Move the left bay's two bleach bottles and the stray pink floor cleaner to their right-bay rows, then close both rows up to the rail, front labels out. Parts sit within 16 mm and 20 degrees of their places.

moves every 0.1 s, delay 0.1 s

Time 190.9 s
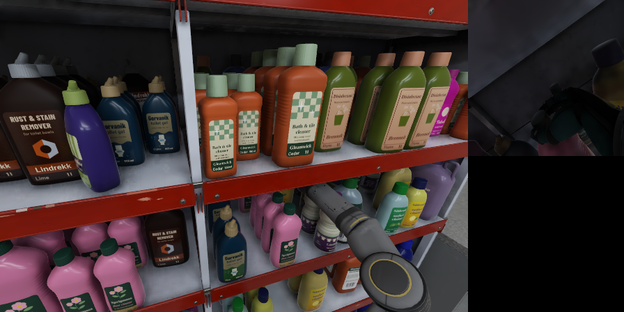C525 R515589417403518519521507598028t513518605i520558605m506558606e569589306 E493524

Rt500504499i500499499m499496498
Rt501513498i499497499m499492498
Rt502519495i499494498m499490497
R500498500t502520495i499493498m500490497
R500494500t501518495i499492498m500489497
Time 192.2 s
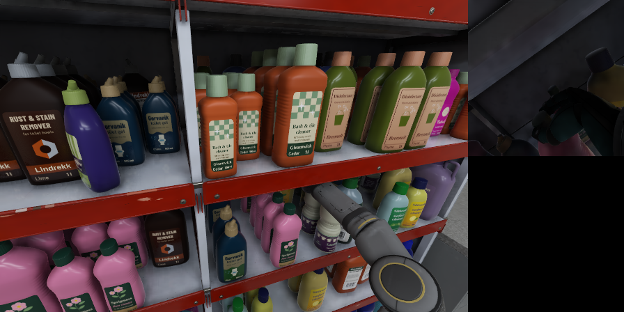C525 R519587413404518521522507597024t511519604i519555605m506557606e573587300 E493524

R506499490t504518495m499489496
R504498493
R502501495
R501505497
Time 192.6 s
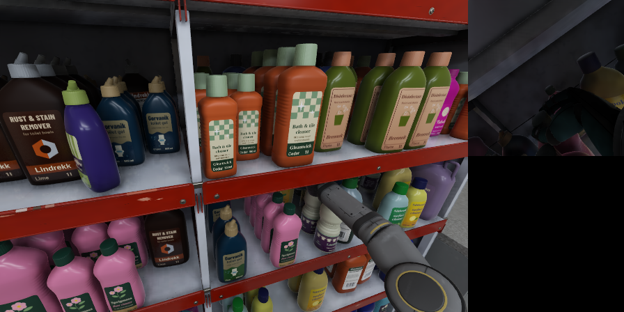C525 R521587410404518521522507597024t512519604i519556605m505557606e575586297 E493524

R501507499
hold
hold
hold
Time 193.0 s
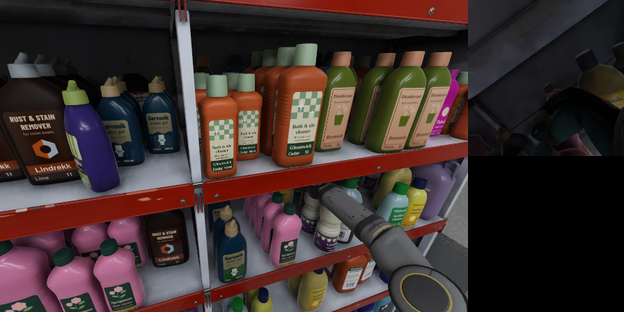C525 R521589410404518521522507597024t513519604i520556605m505557606e576587297 E493524

R500501500t501509498i500496499m500495498
Rt499500500i499500500m500499500
Rt500499500i500501500m500501500
Rt500499500i500502500m500502500
Rt500499500i500502500m500502500
Rt500498500i500503500m500503500
Rt499493500i500507500m500508499
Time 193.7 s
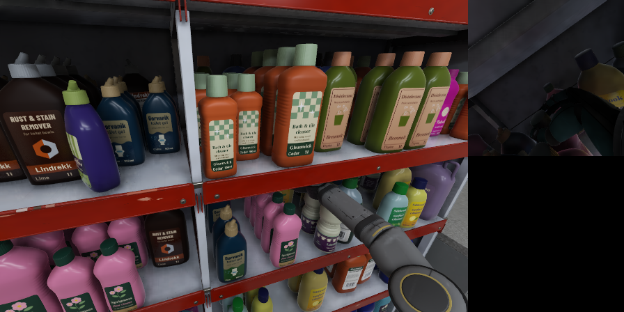C525 R521589410404518520522507597030t514516605i520559605m505560606e576587297 E493524

Rm500506499
Rt499494499i500505500
hold
R501500500500501500500
